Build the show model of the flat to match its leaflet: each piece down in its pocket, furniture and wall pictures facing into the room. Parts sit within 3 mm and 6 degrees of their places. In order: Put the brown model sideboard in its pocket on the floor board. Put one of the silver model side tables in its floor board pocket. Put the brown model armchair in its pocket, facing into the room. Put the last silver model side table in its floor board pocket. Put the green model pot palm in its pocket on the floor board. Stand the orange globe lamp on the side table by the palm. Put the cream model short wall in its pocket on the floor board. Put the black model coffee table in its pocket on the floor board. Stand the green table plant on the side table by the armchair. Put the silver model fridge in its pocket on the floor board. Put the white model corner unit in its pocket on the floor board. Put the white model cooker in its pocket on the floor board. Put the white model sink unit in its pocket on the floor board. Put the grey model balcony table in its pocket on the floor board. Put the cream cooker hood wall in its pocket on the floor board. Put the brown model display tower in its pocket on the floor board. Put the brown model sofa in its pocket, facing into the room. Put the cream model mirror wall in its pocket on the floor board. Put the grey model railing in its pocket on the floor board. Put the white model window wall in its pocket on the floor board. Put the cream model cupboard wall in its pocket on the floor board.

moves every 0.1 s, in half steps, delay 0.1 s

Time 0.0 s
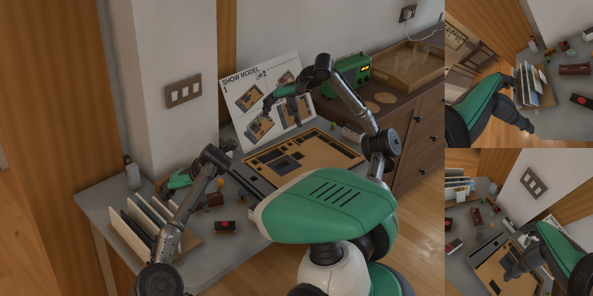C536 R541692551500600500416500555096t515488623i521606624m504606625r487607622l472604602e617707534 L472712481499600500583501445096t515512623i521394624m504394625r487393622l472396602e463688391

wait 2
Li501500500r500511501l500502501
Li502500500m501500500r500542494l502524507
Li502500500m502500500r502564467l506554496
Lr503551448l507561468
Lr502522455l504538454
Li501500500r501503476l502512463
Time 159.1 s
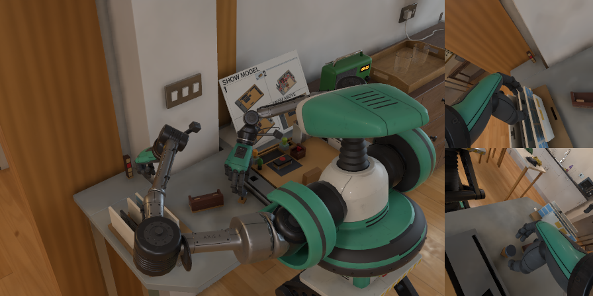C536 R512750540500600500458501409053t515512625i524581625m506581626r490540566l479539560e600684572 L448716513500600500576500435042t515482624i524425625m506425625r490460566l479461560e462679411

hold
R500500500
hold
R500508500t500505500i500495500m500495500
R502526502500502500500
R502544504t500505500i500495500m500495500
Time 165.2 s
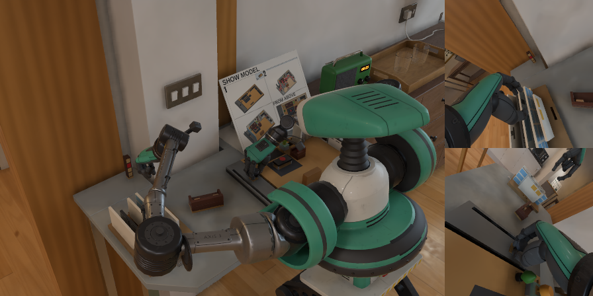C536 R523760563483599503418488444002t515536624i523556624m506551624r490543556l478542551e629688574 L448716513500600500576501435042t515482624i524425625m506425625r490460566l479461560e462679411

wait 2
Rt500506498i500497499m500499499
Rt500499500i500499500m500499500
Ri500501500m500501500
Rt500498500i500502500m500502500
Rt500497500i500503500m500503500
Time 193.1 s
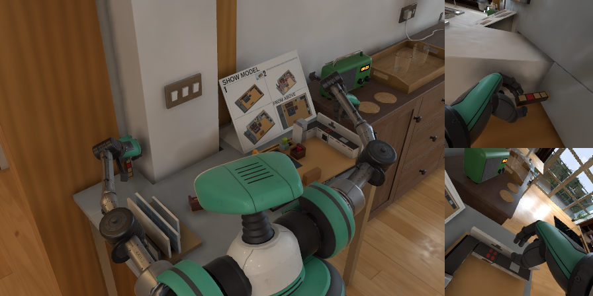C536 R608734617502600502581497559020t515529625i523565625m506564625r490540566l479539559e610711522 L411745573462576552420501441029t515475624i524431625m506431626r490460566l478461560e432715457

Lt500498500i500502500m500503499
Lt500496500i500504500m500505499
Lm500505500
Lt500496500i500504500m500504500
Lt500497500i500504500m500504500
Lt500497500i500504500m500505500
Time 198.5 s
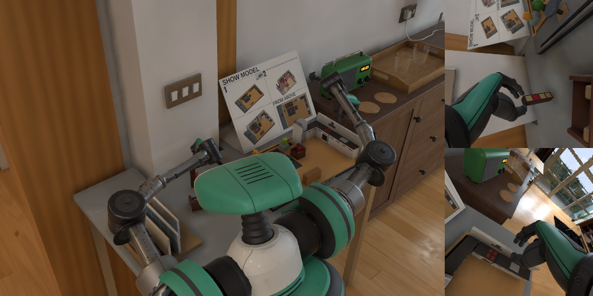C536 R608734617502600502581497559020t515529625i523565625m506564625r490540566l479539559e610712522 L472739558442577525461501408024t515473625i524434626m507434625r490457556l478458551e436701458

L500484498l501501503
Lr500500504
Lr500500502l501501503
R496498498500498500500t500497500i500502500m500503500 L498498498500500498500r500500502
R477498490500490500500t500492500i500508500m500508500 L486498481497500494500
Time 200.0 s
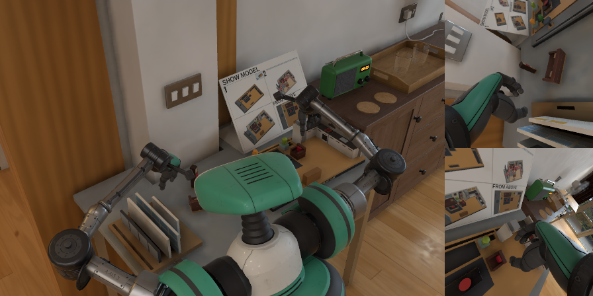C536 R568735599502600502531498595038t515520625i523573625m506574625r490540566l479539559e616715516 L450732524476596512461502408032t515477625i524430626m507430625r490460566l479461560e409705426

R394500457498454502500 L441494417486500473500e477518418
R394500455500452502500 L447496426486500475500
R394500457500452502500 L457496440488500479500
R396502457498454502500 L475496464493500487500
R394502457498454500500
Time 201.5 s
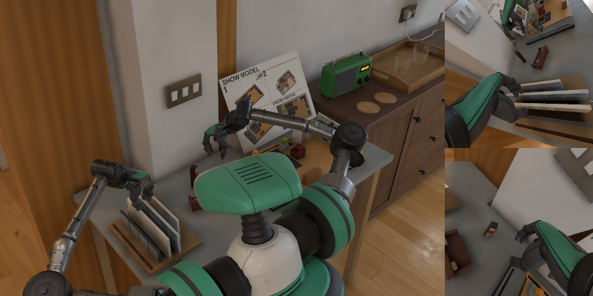C536 R487737565501600501421500561038t515520625i523573625m506574625r490540566l479539559e589702534 L436731502500600501462501408032t515477625i524430626m507430625r490460566l479461560e403710404

R425500468498468502500
R442500477500476502500
R467498487500486502500
hold
hold
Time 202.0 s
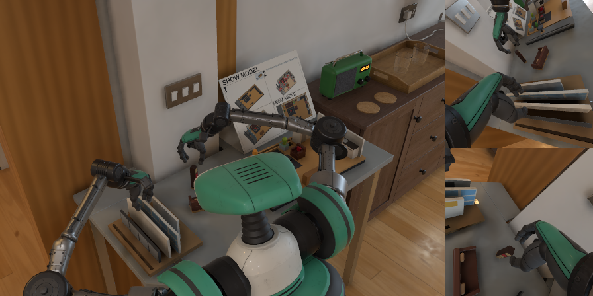C536 R470737558500600500408500539038t515520625i523573625m506574625r490540566l479539559e576700538 L436731502500600501462501408032t515477625i524430626m507430625r490460566l479461560e403710404

hold
hold
R502520500502498500500t500504500i500497500m500497500
R504540500502496498500t500507500i500495500m500495500
R504546500m500495500e504512502
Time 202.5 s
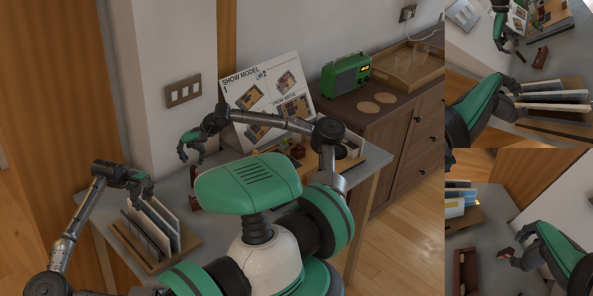C536 R470738558500600501408499538037t515521625i523573625m506573625r490540566l479539559e576701538 L436731502500600501462501408032t515477625i524430626m507430625r490460566l479461560e403710404

R502538500500498500500t500506500i500495500m500495500e506504499
R500520500t500505500i500495500m500495500e502502500
Rt500505500i500495500m500495500
R500500500t500505500i500495500m500495500
Rt500505500i500495500m500495500
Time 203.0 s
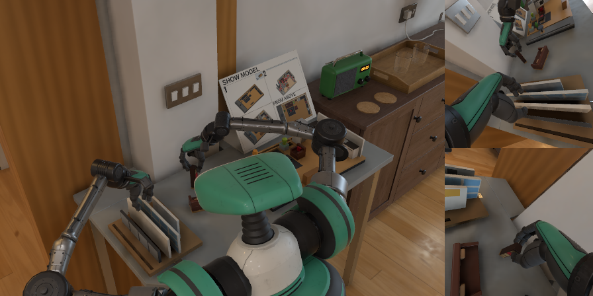C536 R470746558500600501407500537020t515530625i523564625m506565625r490540566l479539559e577702538 L436731502500600501462501408032t515477625i524430626m507430625r490460566l479461560e403710404

Rt500501500i500499500m500499500
Rt500507498i500498499m500498499r500500499
Rt501513496i499495498m500496498r500500497l500500498
Rt501516495i499493498m500493497l501500497
R504498502r500500497
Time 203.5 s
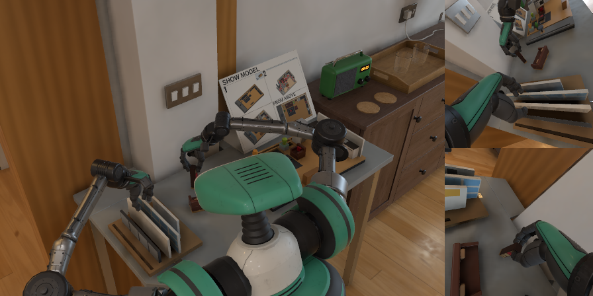C536 R470746558500600501407500537016t515532625i524563626m506563626r490540565l479539559e577702538 L436731502500600501462501408032t515477625i524430626m507430625r490460566l479461560e403710404

R519488512500504498500t501515495i499491498m500492497r500500497l501501497
R536476525502508496500
R558462539503512494500m499492497r500500497l500500498
R572456546503514492500t502515495r500501497l500500498
R579454553501518492500
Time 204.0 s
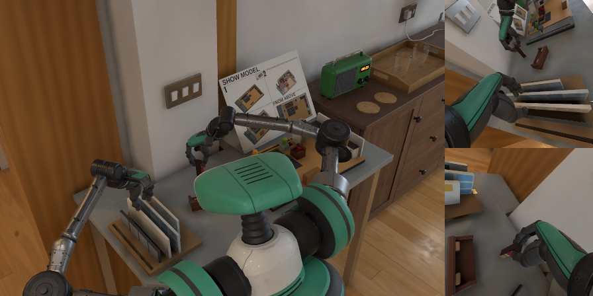C536 R477742563503600502409502541015t515532624i524562626m507563625r490540561l479540555e581702537 L436731502500600501462501408032t515477625i524430626m507430625r490460566l479461560e403710404

R581454555501518492500r500501497l500501498e533492485
R583456557503518490500e531490485
R583456557503516490500e529492485
R583460557503518490500r500501499l500501499e521498490
R585462557501518490500e517494490
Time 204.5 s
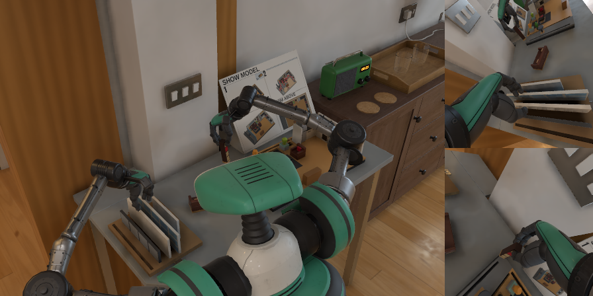C536 R498731577511599503417507555015t515532624i524562626m506562625r490541557l478541552e590701533 L436731502500600501462501408032t515477625i524430626m507430625r490460566l479461560e403710404

R585464559501518488500
R585466559501518488500r499501499
R585468559503518488500
R588472561503518490500
R588476561501518490500
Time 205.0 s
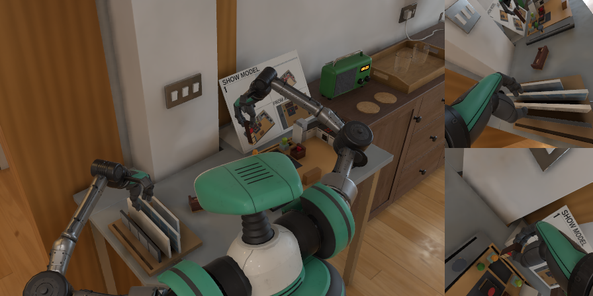C536 R520722593520598502428514568015t515532624i524562626m506562625r490543556l478541551e594700531 L436731502500600501462501408032t515477625i524430626m507430625r490460566l479461560e403710404

R590480560499520488500
R588486561501520488500e494490501
R588498561501518488500e494490501
R581522557501516490500e498496500
R568552548499514492500e504514502
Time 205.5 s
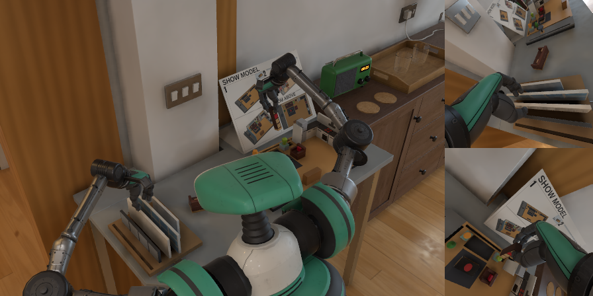C536 R543718609529596498442520579015t515532624i524562626m506562625r489543556l478542551e593698531 L436731502500600501462501408032t515477625i524430626m507430625r490460566l479461560e403710404

R547572534499510494500e512524499
R526574520502506496500
R513566507
R504548502
R502528500500500500500
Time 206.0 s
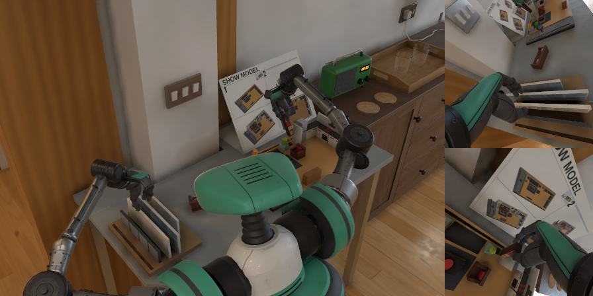C536 R555734616533594495449522583015t515532624i524562626m506562625r489543556l478542551e596703531 L436731502500600501462501408032t515477625i524430626m507430625r490460566l479461560e403711404

hold
hold
hold
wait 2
R498498498
hold
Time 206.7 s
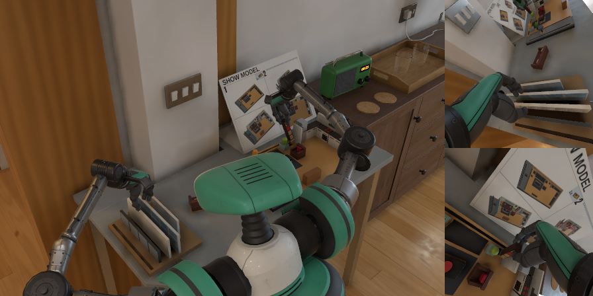C536 R555738616533594495449523583015t515532624i524562626m506562625r489543556l478542551e597705531 L436731502500600501462501408032t515477625i524430626m507430625r490460566l479461560e403710404

hold
hold
R502508500502500502500
R502518500502502504500
R502520500502502504500
R500514500
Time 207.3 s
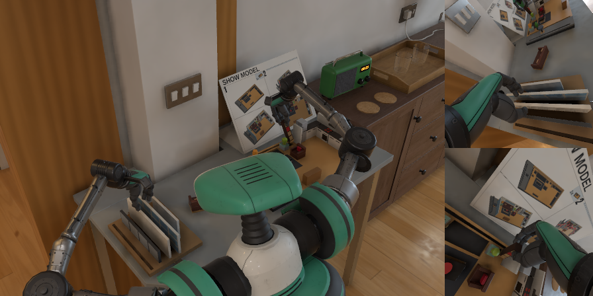C536 R555739616532595496449521583015t515532624i524562626m506562625r489543556l478542551e598705530 L436731502500600501462501408032t515477625i524430626m507430625r490460566l479461560e403710404

R496508500
R494502501500500502500
R506498497503498514500
R524498494504496528500t503514496i498491497
R538498493507496536500
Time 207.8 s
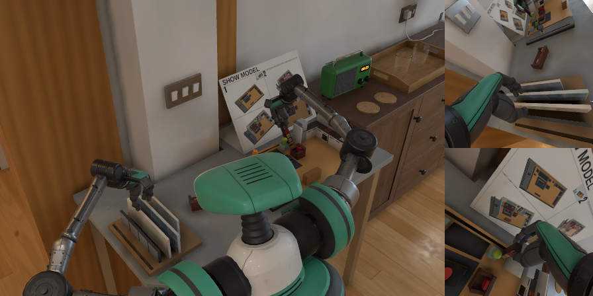C536 R555741616526597498447516583015t515532624i524562626m506562625r489543556l478542551e602708528 L436731502500600501462501408032t515477625i524430626m507430625r490460566l479461560e402710404

R536498493507498538500
R532500493505498534500
R528504496504498528500
R516506499
R504504500500500502500
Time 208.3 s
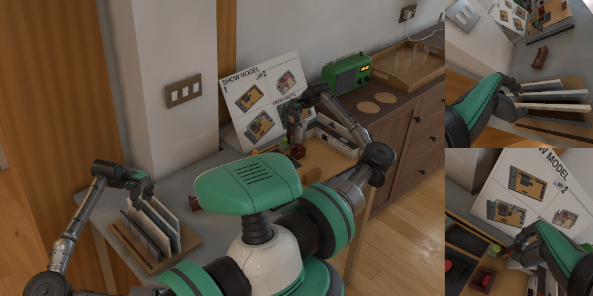C536 R562742615498600503444497582015t516532625i523562626m506562625r489543556l478542551e612714520 L436731502500600501462501408032t515477625i524430626m507430625r490460566l479461560e402710404

hold
hold
R500500498500500498500t501515496m500494498
hold
hold
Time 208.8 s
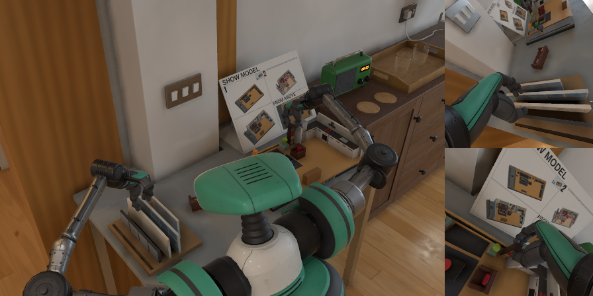C536 R562742615499600502443498582015t516532625i523562626m506562625r489543556l478542551e612714521 L436731502500600501462501408032t515477625i524430626m507430625r490460566l479461560e403710404

R500500500t501511497i499493498m500495498
Rt500504499i500498499m500498499
Rt500499500i500501500m500501500
R500496500t500499500i500501500
R500482500t500498500i500502500m500502500
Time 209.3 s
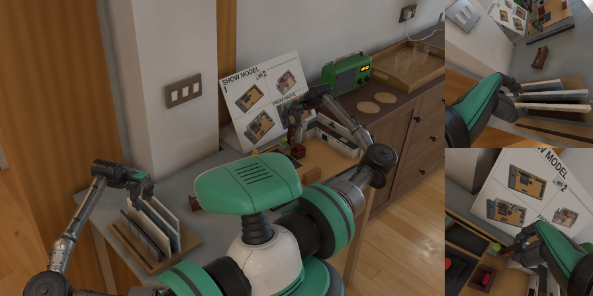C536 R562743615500600502443498582018t515530625i523563626m506563626r489543556l478542551e612714521 L436731502500600501462501408032t515477625i524430626m507430625r490460566l479461560e403710404

R500464500t500498500i500503500m500502500
R500450498t500494500i500505500m500505500r500499501l500499501
R500448498t500494500i500506500m500506500r501497503l500499504
R500464500r500498506l500499503
Rr500499504l501499505
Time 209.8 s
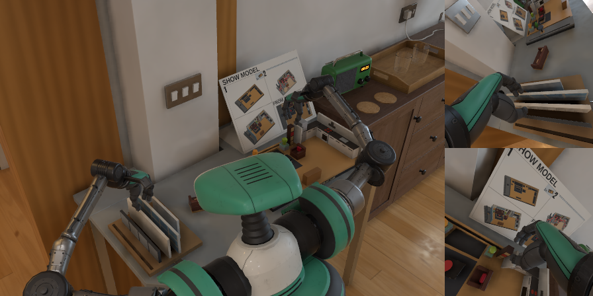C536 R562733615499600502443498582030t515524625i523569626m506569626r490540558l478540553e610712522 L436731502500600501462501408032t515477625i524430626m507430625r490460566l479461560e403710404

Rr500500503l501499504
Rr500500502l501499504
R502500498r500500502
Rr500500502
Rr500500502l500500501
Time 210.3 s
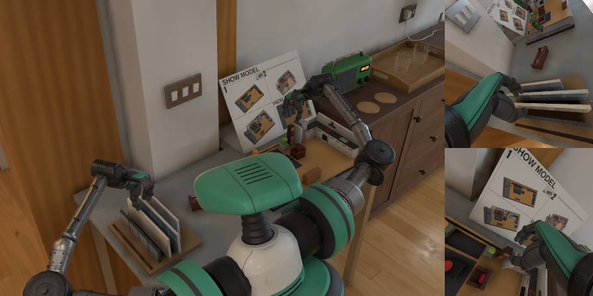C536 R562732615500600502443498582032t515523625i523570626m506570626r490540563l479539559e610711523 L436731502500600501462501408032t515477625i524430626m507430625r490460566l479461560e403710404

Rr500500502
Rr500500502
hold
hold
hold
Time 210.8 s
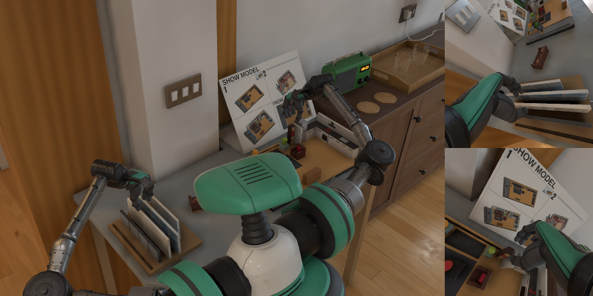C536 R562732615500600502443498582032t515523625i523570626m506570626r490540566l478539559e610711523 L436731502500600501462501408032t515477625i524430626m507430625r490460566l479461560e403710404

hold
hold
hold
R485502485500486500500t500502500i500498500m500499500
R469506469500468500500
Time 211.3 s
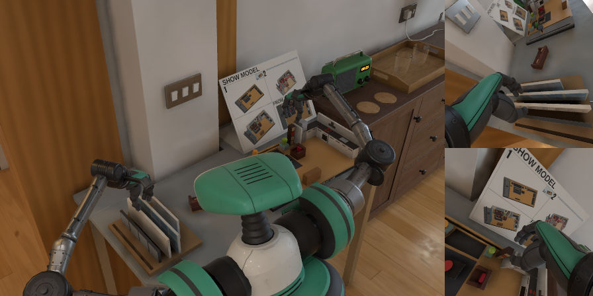C536 R561732615500600502443498582032t515523625i523570626m506570626r490540566l478539559e610711523 L436731502500600501462501408032t515477625i524430626m507430625r490460566l479461560e403710404

R453508450500452500500
R442510439498440500500
R436512433498434500500
R434512432498432500500
R434512432500432500500
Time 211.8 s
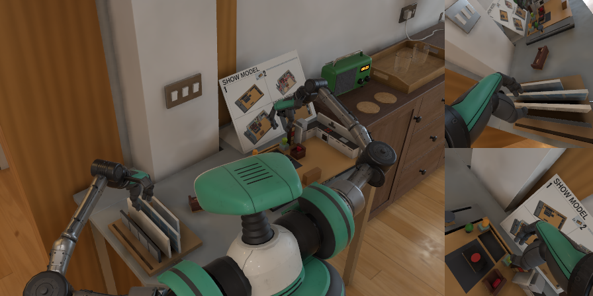C536 R548735601499600501412499547029t515525625i523569626m506569626r490540566l478539559e610712522 L436731502500600501462501408032t515477625i524430626m507430625r490460566l479461560e403710404

R434512432498432500500
R434512432498432500500e479488518
R434512432498432500500e476486520
R434512430498432500500e472484523
R434514430498432500500e464488527
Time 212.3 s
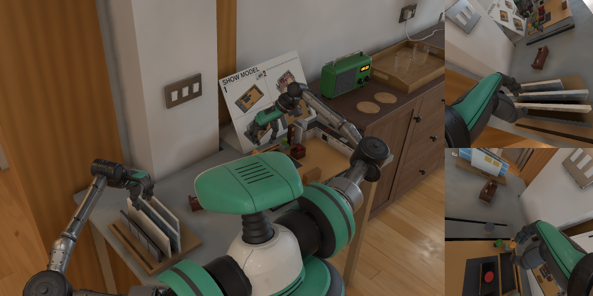C536 R532738583500600501401500490029t515525625i523569626m506569626r490540566l478539559e606710525 L436731502500600501462501408032t515477625i524430626m507430625r490460566l479461560e403710404

R432512432500432500500e462486527
R434512432500432500500e454486528
R434510432498432500500e446486529
R436512431498432500500e442486529
R436512431498434500500
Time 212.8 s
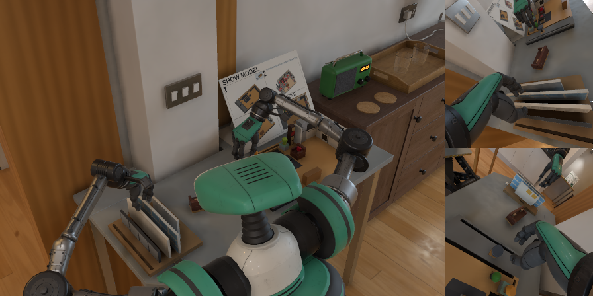C536 R515742565500600500424500435029t515525625i523569626m506569626r490540566l478539559e596707532 L436731502500600501462501408032t515477625i524430626m507430625r490460566l479461560e403710404

R434512432500434500500
R434512432500434500500
R434512432500432500500
R436514431500432500500e413488518
R436512433500434500500e411488512
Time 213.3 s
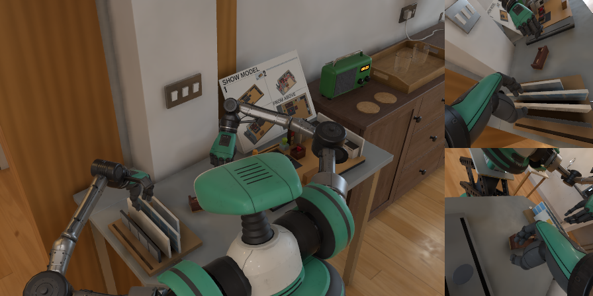C536 R498745548500600500474500403029t515525625i523569626m506569626r490540566l478539559e578705538 L436731502500600501462500408032t515477625i524430626m507430625r490460566l479461560e403710404

R440512435500438500500e412494508
R443512441498442500500e412500504
R453510450498452500500e428496498
R465506463500464500500
R482502477500480502500
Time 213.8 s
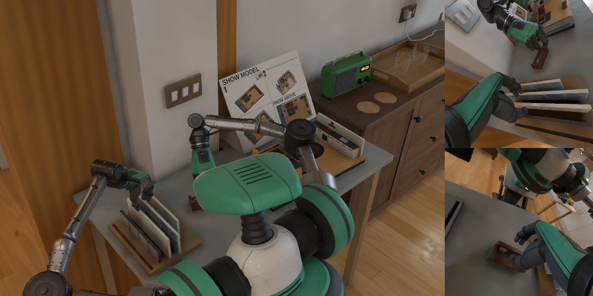C536 R483748532501600500526500404029t515525625i523569626m506569626r490540566l478539559e554703539 L436731502500600501462501408032t515477625i524430626m507430625r490460566l479461560e403710404

R493500491500492502500
hold
hold
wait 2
R500518500t500507500i500494500m500494500
R500538498500500498500
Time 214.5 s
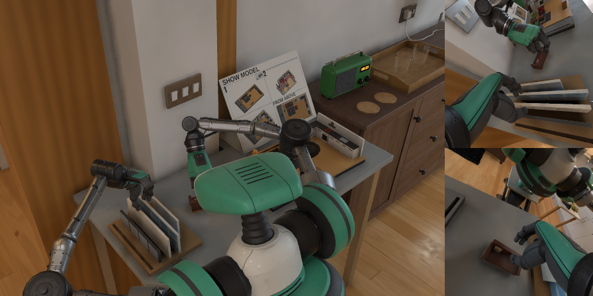C536 R482749531500600500530500405029t515525625i523568626m506569626r490540566l478539559e552703539 L436731502500600501462501408032t515477625i524430626m507430625r490460566l479461560e403710404

R500546498i500493500m500494500
R500536498t500506499i500493499m500494499
R502520500t500506500i500494500m500494500
Ri500494500m500495500
R500500500t500499500i500499500m500495500
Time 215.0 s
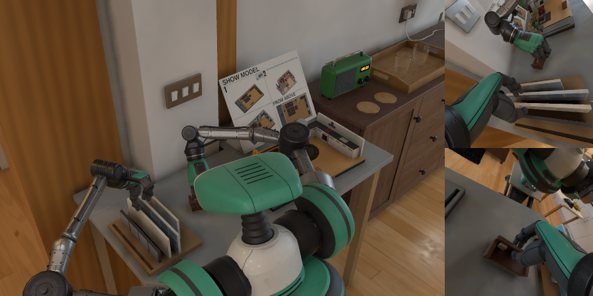C536 R482757531501600500530500405010t515534625i524559626m506560625r490540566l478539559e552707540 L436731502500600501462501408032t515477625i524430626m507430625r490460566l479461560e403710404

Rt500505498i500497499m500498499
Rt501511496i499495498m500497498r500500499l501500499
Rt501517495i499493498m499495497r500500497l501500497
Rt501517495i498492497m499494497
Rr500500497
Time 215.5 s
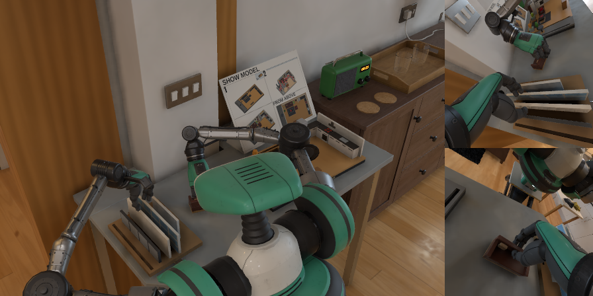C536 R482757531501600500530500405008t515535624i524558626m506558625r490540565l479539558e552707540 L436731502500600501462501408032t515477625i524430626m507430625r490460566l479461560e403710404

R502498500502502500500r500500497l501500498
R511488511500514500500t502515495l501501498
R520478524500530500500r500500497l500500498e536490503
R532464539498546500500r500500497l500500498e558486501
R540456547498558498500e572486498
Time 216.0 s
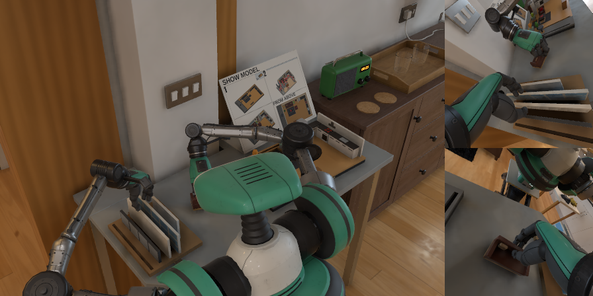C536 R484755533501600500520500402007t515536625i523557626m506558625r490540561l479540555e556706540 L436731502500600501462501408032t515477625i524430626m507430625r490460566l479461560e403710404

R547450552498564500500r500501498l500501498e580490495
R547454554498564500500e578492491
R547456554498564500500
R545456554498564498500r500501499l500501499
R545460554498564498500
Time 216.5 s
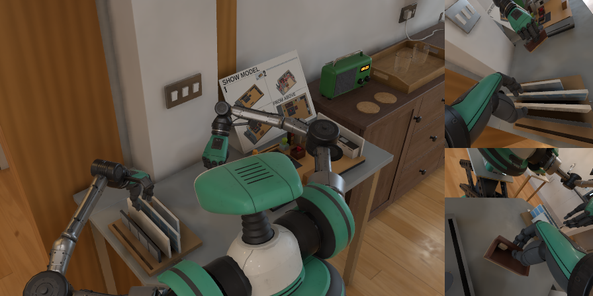C536 R495744546500600498467498406007t515536625i523557626m506558625r490540558l479540552e574703539 L436731502500600501462501408032t515477625i524430626m507430625r490460566l479461560e403710404

R545458554498564500500
R547460554498566500500r499501499l500501499
R547462554500566502500e562502477
R547464554500564502500e554502473
R547464552500564502500r500502499e550504474
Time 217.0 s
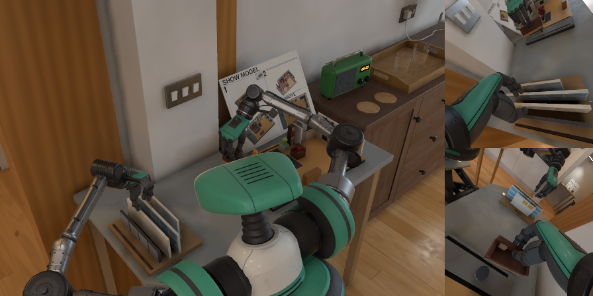C536 R506734561498600496420496440007t515536625i523557626m506558625r490542556l478542551e591704534 L436731502500600501462501408032t515477625i524430626m507430625r490460566l479461560e403710404

R547468552498564500500e546506474
R545470552498564502500
R545470552500564502500
R547472552500566502500
R547474552500566502500
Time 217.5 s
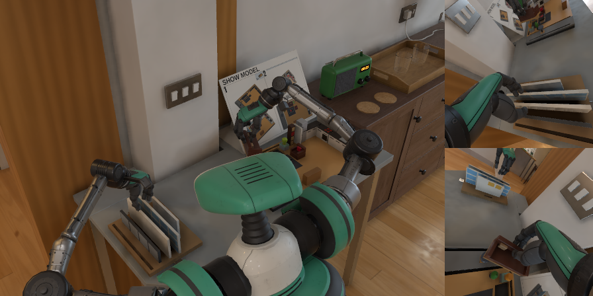C536 R518726575494600496400494493007t515536625i523557626m506558625r490543556l478542551e602706528 L436731502500600501462501408032t515477625i524430626m507430625r490460566l479461560e403710404

R547478554500564502500
R545480552502564502500
R545484552502564502500
R545498552502566502500
R547518550500564500500
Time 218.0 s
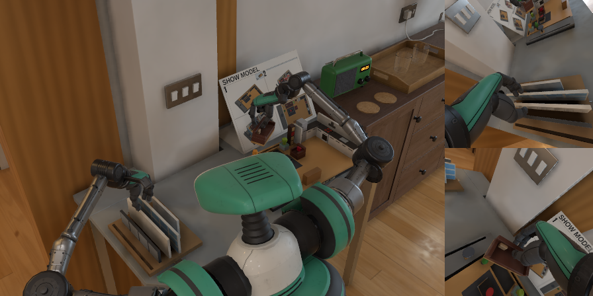C536 R529721589491600501413491548007t515536625i523557626m506558625r490543556l478542551e609709523 L436731502500600501462501408032t515477625i524430626m507430625r490460566l479461560e403710404

R538552543500556500500
R531582535502544500500
R520594522502528500500
R511588511500516500500
R504570504
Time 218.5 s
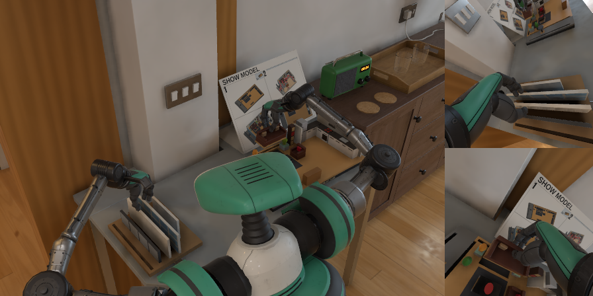C536 R538735599491599506441490580007t515536625i523557626m506558625r490543556l478542551e614714519 L436731502500600501462501408032t515477625i524430626m507430625r490460566l479461560e403710404

R502554500
R500528498502500500500
hold
hold
hold
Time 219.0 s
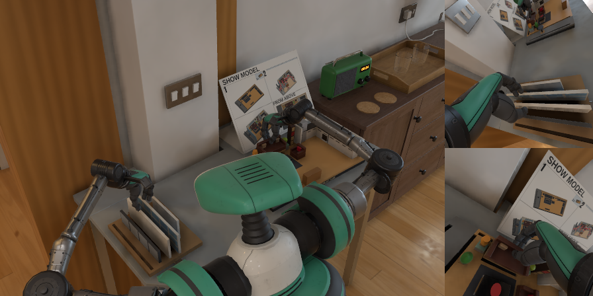C536 R539747600491599506444490582007t515536625i523557626m506558625r490543556l478542551e616716517 L436731502500600501462501408032t515477625i524430626m507430625r490460566l479461560e403710404

R500510500
R498518498502502498500
R498520498
R500512498
R508506497
